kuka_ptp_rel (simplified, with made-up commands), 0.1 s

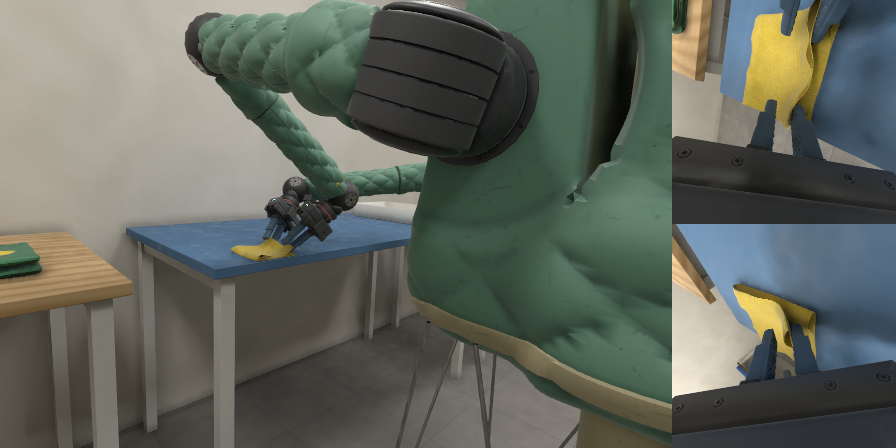R joints 79 41 -91 94 128 -63 -149, 766 -54 832, -30 69 -66, 0 -70 -72, 18. L joints 109 -1 -127 103 -93 98 -89, 676 -54 832, 32 68 -66, 0 -69 -72, 18. Torso joints 581. Base. Camera -145 581 1040, 70 -70 -14, -70 -71 4

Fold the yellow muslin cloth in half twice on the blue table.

R: PTP_REL {A1 -0.06, A2 0.19, A3 0.14, A4 -0.09, A5 0.04, A6 -0.25, A7 -0.17}
L: PTP_REL {A1 -0.02, A2 -0.22, A3 0.15, A4 -0.14, A5 0.15, A6 0.13, A7 0.04}
